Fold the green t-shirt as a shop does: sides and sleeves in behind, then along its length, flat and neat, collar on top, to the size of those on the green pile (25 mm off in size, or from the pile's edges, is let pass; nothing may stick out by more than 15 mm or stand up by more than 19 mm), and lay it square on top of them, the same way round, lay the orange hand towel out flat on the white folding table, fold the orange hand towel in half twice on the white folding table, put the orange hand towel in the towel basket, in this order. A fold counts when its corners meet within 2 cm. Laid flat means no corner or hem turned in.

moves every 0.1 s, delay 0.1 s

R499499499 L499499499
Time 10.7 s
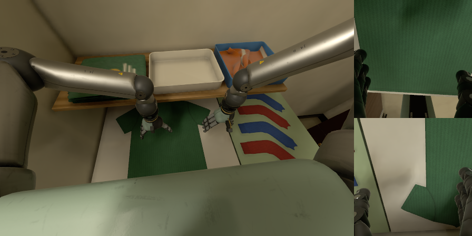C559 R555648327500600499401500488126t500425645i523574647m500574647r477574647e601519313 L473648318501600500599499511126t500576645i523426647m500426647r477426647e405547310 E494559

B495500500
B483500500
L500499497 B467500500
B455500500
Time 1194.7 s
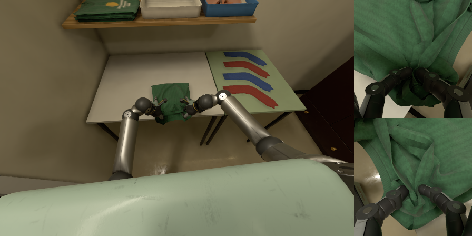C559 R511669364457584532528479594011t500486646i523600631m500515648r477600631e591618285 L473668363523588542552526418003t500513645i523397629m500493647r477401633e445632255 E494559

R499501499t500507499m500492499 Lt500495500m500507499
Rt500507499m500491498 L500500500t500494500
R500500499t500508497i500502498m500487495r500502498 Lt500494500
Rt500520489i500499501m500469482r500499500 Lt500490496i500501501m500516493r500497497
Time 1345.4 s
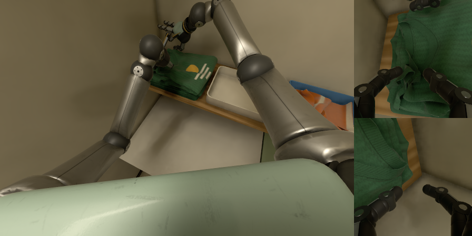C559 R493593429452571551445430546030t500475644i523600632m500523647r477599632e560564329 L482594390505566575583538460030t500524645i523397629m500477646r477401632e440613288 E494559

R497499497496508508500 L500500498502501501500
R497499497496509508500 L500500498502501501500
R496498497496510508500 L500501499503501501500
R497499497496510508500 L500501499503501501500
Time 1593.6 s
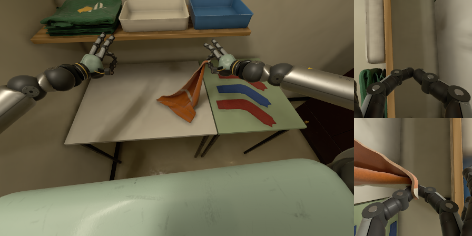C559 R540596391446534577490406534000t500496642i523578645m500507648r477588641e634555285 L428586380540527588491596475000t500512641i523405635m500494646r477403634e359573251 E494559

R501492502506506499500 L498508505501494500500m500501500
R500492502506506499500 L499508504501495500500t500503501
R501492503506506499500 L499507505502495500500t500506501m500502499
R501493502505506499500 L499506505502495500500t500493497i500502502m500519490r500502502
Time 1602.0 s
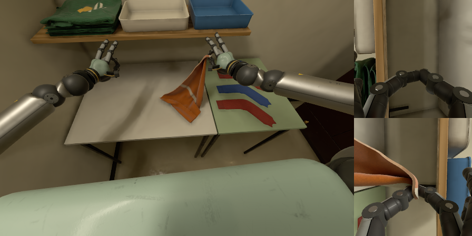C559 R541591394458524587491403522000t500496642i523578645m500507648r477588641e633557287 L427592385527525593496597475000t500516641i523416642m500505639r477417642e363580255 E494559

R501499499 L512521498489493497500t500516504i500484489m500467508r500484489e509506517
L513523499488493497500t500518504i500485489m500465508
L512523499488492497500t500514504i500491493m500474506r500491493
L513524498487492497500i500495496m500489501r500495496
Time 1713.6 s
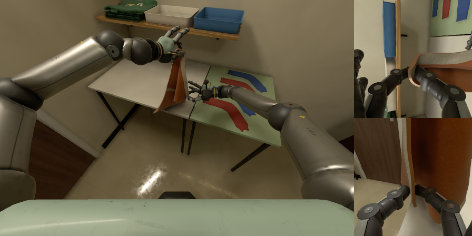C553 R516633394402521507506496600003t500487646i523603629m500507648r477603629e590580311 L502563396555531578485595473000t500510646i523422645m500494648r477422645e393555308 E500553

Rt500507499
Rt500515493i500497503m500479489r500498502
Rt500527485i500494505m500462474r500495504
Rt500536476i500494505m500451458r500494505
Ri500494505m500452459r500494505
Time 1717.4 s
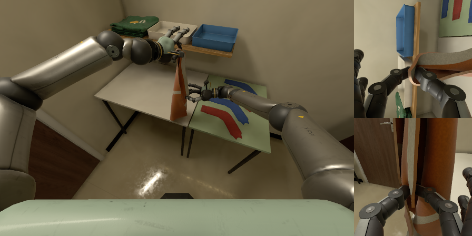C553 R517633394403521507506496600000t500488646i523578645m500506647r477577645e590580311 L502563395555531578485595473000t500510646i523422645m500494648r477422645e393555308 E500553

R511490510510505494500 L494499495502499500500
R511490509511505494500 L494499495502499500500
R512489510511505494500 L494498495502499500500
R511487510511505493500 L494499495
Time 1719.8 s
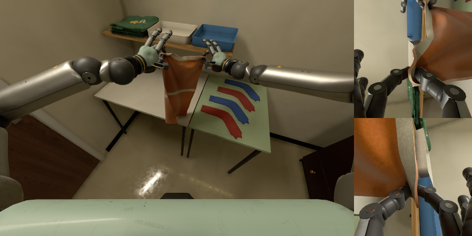C553 R537583419451516585505402521000t500490645i523578645m500507648r477578645e616544300 L484562383546517587488598487000t500510646i523422645m500494648r477422645e377559294 E500553

R499471501512506493500 L494498495502499500500
R498472501511505494500 L495497496502499500500
R498473501511505494500e493493505 L495497497
R497473500511505494500 L496497497501499500500
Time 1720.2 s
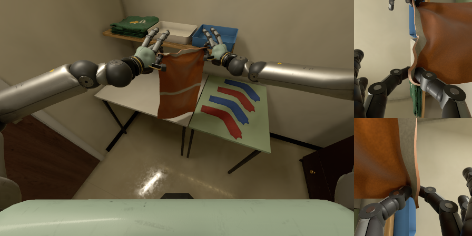C553 R537572421458507590497400506000t500490645i523578645m500507648r477578645e616543300 L482561382545515588488599489000t500510646i523422645m500494648r477422645e376559292 E500553

R497472499510505494500 L496496496502498500500
R496474499509505495500 L496497496
R497484499506503497500
hold
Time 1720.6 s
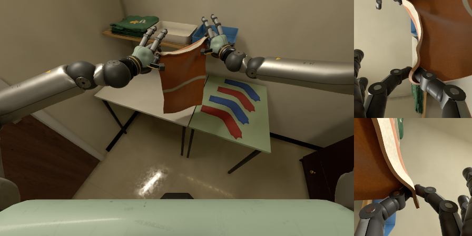C553 R536561421464497593489401493000t500490645i523578645m500507648r477578645e614539301 L480560381543514589488599491000t500510646i523422645m500494648r477422645e374559291 E500553

R501499499
hold
hold
hold
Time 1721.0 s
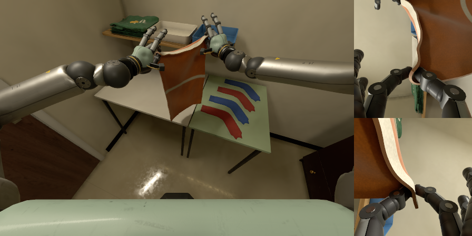C553 R536560421465497594489401492000t500490645i523578645m500507648r477578645e614539301 L480560381543514589488599491000t500510646i523422645m500494648r477422645e374559291 E500553

L500498498
L501498497
hold
hold
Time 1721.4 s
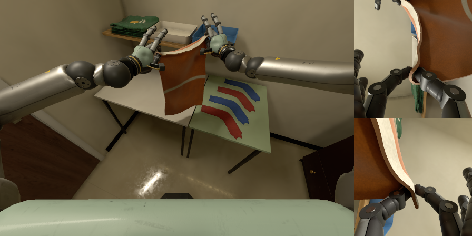C553 R536560421465497593489401492000t500490645i523578645m500507648r477578645e614539301 L481560381543514589488599491000t500510646i523422645m500494648r477422645e375559291 E500553

hold
hold
B502499502
B508497509
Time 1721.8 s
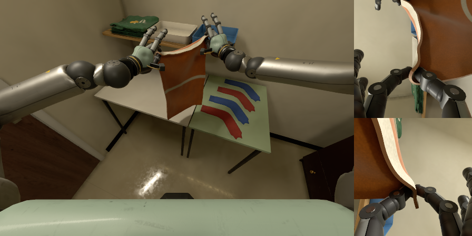C553 R536560421465496593489401492000t500490645i523578645m500507648r477578645e614539302 L481560381543514589488599491000t500510646i523422645m500494648r477422645e375559291 E500553

B516494518
B523491526
B530489533
B538486541
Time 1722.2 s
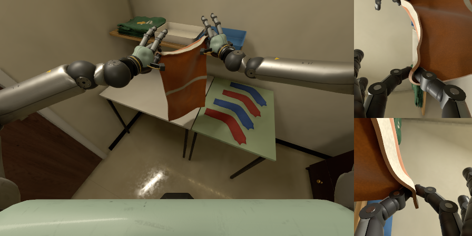C553 R536560422465497593489401492000t500490645i523578645m500507648r477578645e614540299 L481560382543514589488599491000t500510646i523422645m500494648r477422645e375559292 E500553

B543485547
B547483553
B549483555
B552482558
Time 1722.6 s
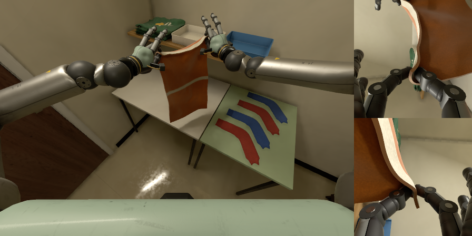C553 R536561422465497593489401492000t500490645i523578645m500507648r477578645e614539297 L481560381543514589488599490000t500510645i523422645m500494648r477422645e375559291 E500553

B553482559
B553481559
B551482556
B549483554
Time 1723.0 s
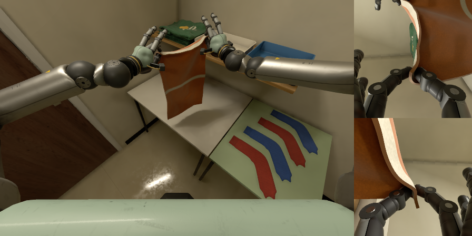C553 R536561421465497593489401492000t500490645i523578645m500507648r477578645e614539301 L481560381543514589488599490000t500510645i523422645m500493648r477422645e374559290 E500553

L499498497501500500500 B545485550
B540486544
B533488537
B526490530
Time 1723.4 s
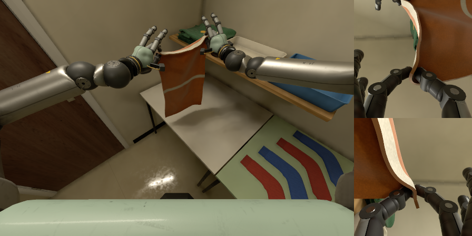C553 R536561421465497594489401492000t500490645i523578645m500507648r477578645e614539297 L481560381543513589488599491000t500510645i523422645m500493648r477422645e375559290 E500553

B518493522
B511496513
hold
L499498497
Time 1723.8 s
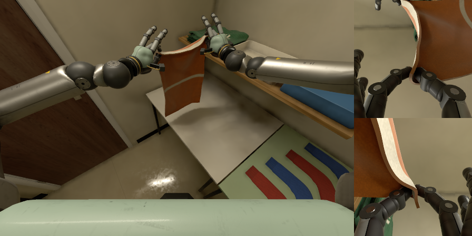C553 R536560421465497594489401492000t500490645i523578645m500507648r477578645e614539300 L481560380543513589488599491000t500510645i523422645m500493648r477422645e374559290 E500553

hold
hold
hold
hold
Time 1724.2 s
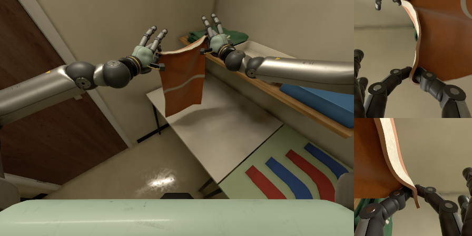C553 R536560421465496593489401492000t500490644i523578645m500507648r477578645e614539302 L481560381543513589488599491000t500510645i523422645m500493648r477422645e374559291 E500553

hold
hold
hold
hold
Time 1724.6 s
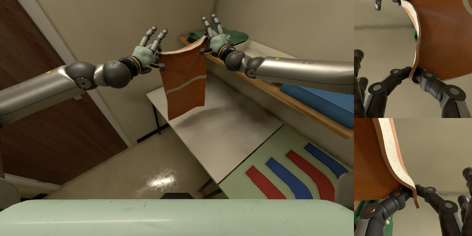C553 R536560421465497593489401492000t500490644i523578645m500507648r477578645e614539301 L481560381543513589488599491000t500510645i523422645m500493648r477422645e374559291 E500553

hold
R499501503 L499500503500498500500
R497502506 L498502506500496500500
R497502508499500499500 L497503508500495500500
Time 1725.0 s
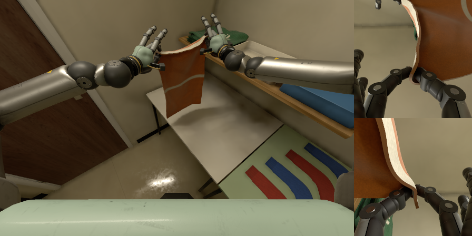C553 R535561423465497593489401492000t500490644i523578645m500507648r477578645e613540303 L480560383541513590488599491000t500510645i523422645m500493648r477422645e375560292 E500553

R497501508 L496502508500494501500
R496501508 L496501508500494501500
R497501508500501500500 L496501508500494500500
R496502509499501500500 L496502509500493500500
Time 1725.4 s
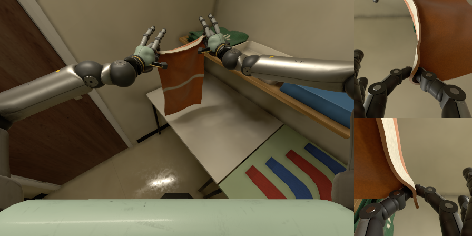C553 R534562427465498594488401493000t500490644i523578645m500507648r477578645e611540304 L479561386534514593488599489000t500510645i523422645m500493648r477422645e377560294 E500553

R496502510499500499500 L496503510500493500500
R497503511 L496503511500493500500
R496503511e486500509 L496503511501493501500
R495502510499501499500e486501509 L496502512501493501500
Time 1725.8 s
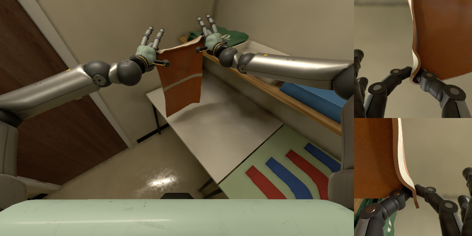C553 R532564432465499594487401494000t500490644i523578645m500507648r477578645e605541308 L476563392523514596489599488000t500510645i523422645m500493648r477422645e382562298 E500553

R495501510e486502509 L495502511500492500500
R496502510 L495502511500492500500
R497503510499500500500 L496503510500493500500
R497503510499500499500 L497502510500494501500
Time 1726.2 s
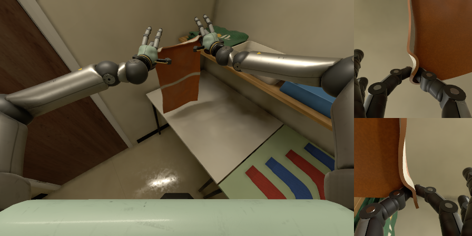C553 R531566438466501594486401496000t500490644i523578645m500507648r477578645e601542311 L474565398512514598490599487000t500510645i523422645m500493648r477422645e386563302 E500553

R496502509 L497502509500494501500
R497501508500501499500 L496501508500494500500
R497501508499501500500 L496501508500494500500
R497501507 L497502507501495500500
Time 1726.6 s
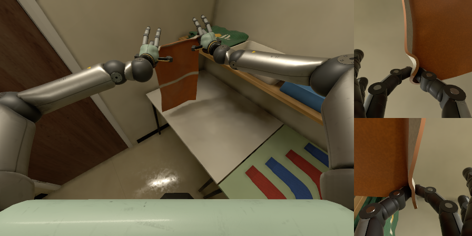C553 R529567441466502594485401497000t500490644i523578645m500507648r477578645e597543313 L473566402504515599491599486000t500510645i523422645m500493648r477422645e389563304 E500553

R497502506 L497502507501495500500
R499501503500500499500 L498499504
hold
hold
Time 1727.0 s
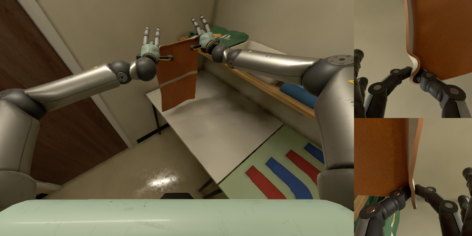C553 R528568444466503594484401498000t500490644i523578645m500507648r477578645e594544314 L472567405499514599491599486000t500510645i523422645m500493648r477422645e392563306 E500553

R500498498
hold
hold
hold
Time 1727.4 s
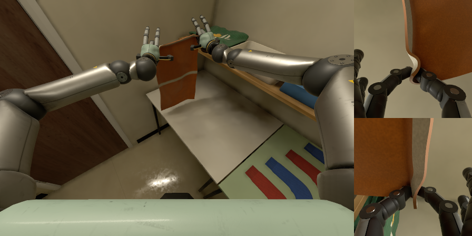C553 R528568444466503594484401498000t500490644i523578645m500507648r477578645e594544314 L472567405499514599491599486000t500510645i523422645m500493648r477422645e392563306 E500553

hold
L500499498
hold
hold
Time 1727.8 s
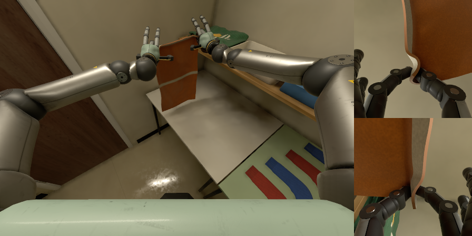C553 R528568444466503594484401498000t500490644i523578645m500507648r477578645e594544314 L472567405499514599491599486000t500510645i523422645m500493648r477422645e392563306 E500553

hold
hold
hold
hold
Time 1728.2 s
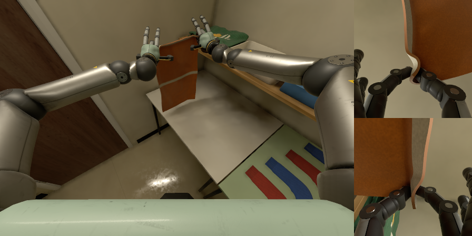C553 R528568444466503594484401498000t500490644i523578645m500507648r477578645e594544314 L472567405499514599491599486000t500510645i523422645m500493648r477422645e392563306 E500553

hold
hold
hold
hold
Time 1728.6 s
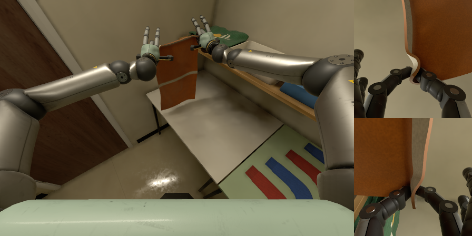C553 R528568444466503594484401498000t500490644i523578645m500507648r477578645e594544314 L472567405499514599491599486000t500510645i523422645m500493648r477422645e392563306 E500553

hold
hold
hold
hold
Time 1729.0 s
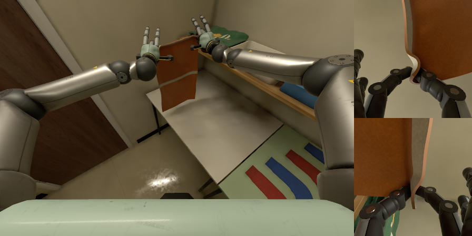C553 R528568444466503594484401498000t500490644i523578645m500507648r477578645e594544314 L472567405499514599491599486000t500510645i523422645m500493648r477422645e392563306 E500553

hold
hold
hold
hold
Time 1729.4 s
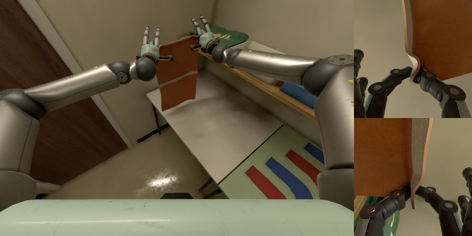C553 R528568444466503594484401498000t500490644i523578645m500507648r477578645e594544314 L472567405499514599491599486000t500510645i523422645m500493648r477422645e392563306 E500553

hold
hold
R497507495499500500500 L497507495499499500500
R494514491498500500500e496503502 L494515491498499500500
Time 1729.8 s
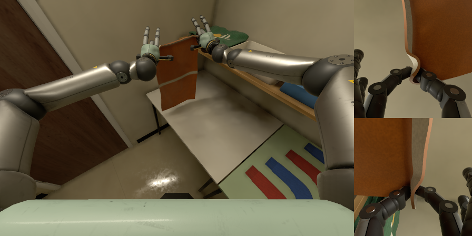C553 R528569444466504594484401498000t500490644i523578645m500507648r477578645e594545314 L471568404498515599492599485000t500510645i523422645m500493648r477422645e391563305 E500553

R495517490497501500500 L494517490497500499500e494503496
R498513491497501499500 L498514490497500498500e496504498
R504512489496500498500 L503512488497500498500e502513498
R509511487495500498500 L508512486496500498500e506521499
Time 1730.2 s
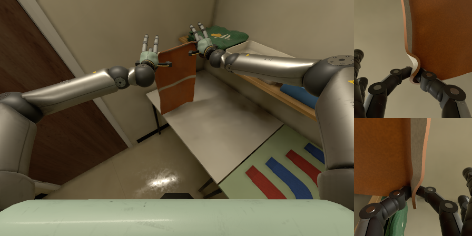C553 R527575440467508594483401502000t500490644i523578645m500507648r477578645e595545314 L470574401499519598493598481000t500510645i523422645m500493648r477422645e390564304 E500553

R512509484495500498500 L511509484495500497500e509524500
R513508482495500498500 L513508482495500497500
R512508483495500498500 L512509482495500497500
R511509484494500498500 L511510483495500497500
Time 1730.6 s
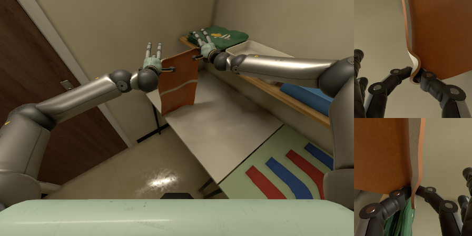C553 R532580434467516593481402510000t500490644i523578645m500507648r477578645e601543311 L475579394500526597497597474000t500510645i523422645m500493648r477422645e392574303 E500553

R510511485494501498500 L510511485495500497500
R510512485494501498500 L510512485495500497500
R511512485494500498500 L510512484495500497500
R511512484494500498500e508496494 L510513484495500497500
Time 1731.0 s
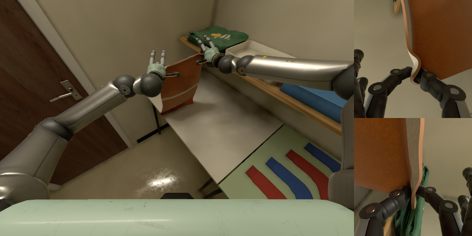C553 R536585428469525592478404519000t500490644i523578645m500507648r477578645e607542307 L479585388502533594502594467000t500510645i523422645m500493648r477422645e398588301 E500553

R511513484494501498500e506495495 L511513484496500497500
R511514485494501498500 L511513483495500497500
R510516484494501497500 L510515483495500497500
R511516484494500497500 L511517484495500496500
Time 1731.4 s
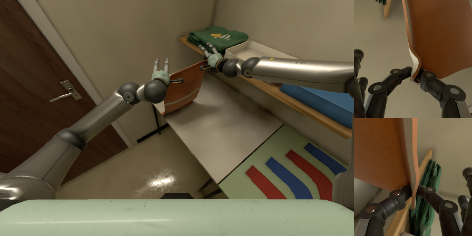C553 R541592421470534589475407527000t500490644i523578645m500507648r477578645e611540304 L484591381504540591506591460000t500510645i523422645m500494648r477422645e405599298 E500553

R511516484493500498500 L511516484495500496500
R511516484493501498500 L511516483494500496500
R511516484494501497500 L511516483494500497500
R511517484493501497500e504498496 L511518483494500497500
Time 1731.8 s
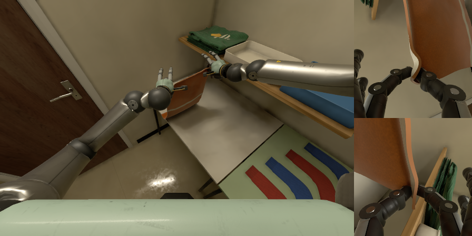C553 R546601414473545585472412537000t500490644i523578645m500507648r477578645e616541300 L490600374507548587511587451000t500510645i523422645m500494648r477422645e413610292 E500553

R512518484493501498500e503497497 L511518483494500496500
R511518483493500498500 L511518483494500496500
R511519483493500497500 L511519483494500496500
R512518483493501497500 L512519483494501496500
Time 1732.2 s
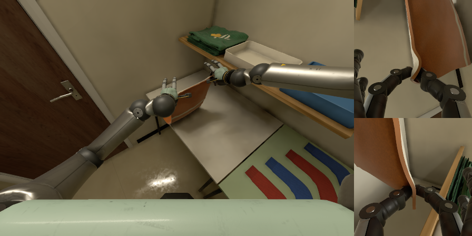C553 R551609408475553581470416545000t500490644i523578645m500507648r477578645e618540298 L494608368509555583515582445000t500510645i523422645m500494648r477422645e416615288 E500553

R511518482493501498500 L512519482494501497500
R512518482494501498500 L512518482495500497500
R512519482494501498500 L512519482496500497500
R512520482495501498500 L511520482496500497500
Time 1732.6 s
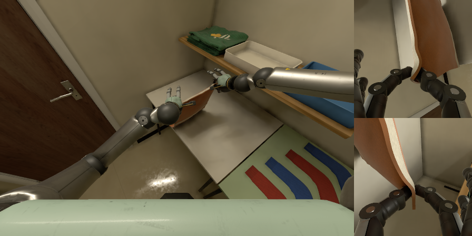C553 R557618400478562575468423555000t500490644i523578645m500507648r477578645e621541294 L501617360513561578519576437000t500510645i523422645m500494648r477422645e419620283 E500553

R512520483496501499500e504502496 L511520482496501497500
R511520482496502499500e504503496 L512520481496501498500
R511518483496502499500e506509494 L512520482496501498500
R512520482495501498500e508515492 L511520482496500498500
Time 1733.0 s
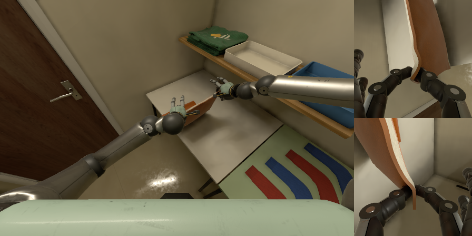C553 R562627393480567572468426559000t500490644i523578645m500507648r477578645e624543292 L506625353516565575521572434000t500510645i523422645m500494648r477422645e418620282 E500553

R512519483496501498500 L511520482497500498500e498498502
R512520483496501499500 L511520483497500497500e498497503
R511520483496501499500 L511521483496501497500
R511520483496501499500 L511521482496501497500
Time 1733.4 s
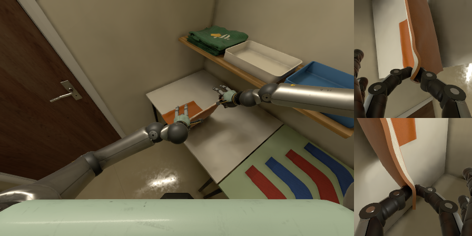C553 R568635386482571568467431564000t500490644i523578645m500507648r477578645e627548288 L511634346518568571523568430000t500510645i523422645m500494648r477422645e417619284 E500553

R511520482496501499500 L511520482496501498500
R512519483496502499500 L511519483496500498500
R512519483496502498500 L512519483496500498500
R511519483496501498500 L511519483497501498500
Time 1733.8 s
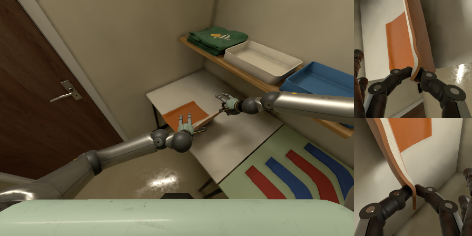C553 R573645379485576564468435569000t500490644i523578645m500507648r477578645e629550285 L516644339521571567525563426000t500510645i523422645m500494648r477422645e417618285 E500553

R510518484496501499500e504509494 L510519483497501497500
R510518484496501499500 L509519484497500497500
R511518484496501499500 L510518483496500498500
R511517484496501499500 L511517483496501498500
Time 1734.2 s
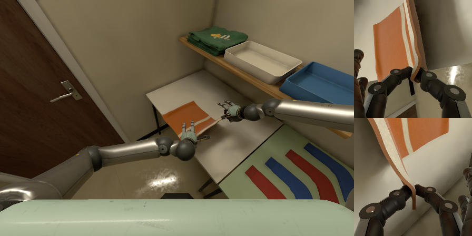C553 R578653372487580559467440573000t500490644i523578645m500507648r477578645e631554283 L521653332524573564526559423000t500510646i523422645m500494647r477422645e418616288 E500553

R510516484497501499500 L510518484497501498500
R509516485497501499500 L509518484498501498500
R509516485497501499500 L509516485498500498500
R510516485497501499500 L509516485497500498500
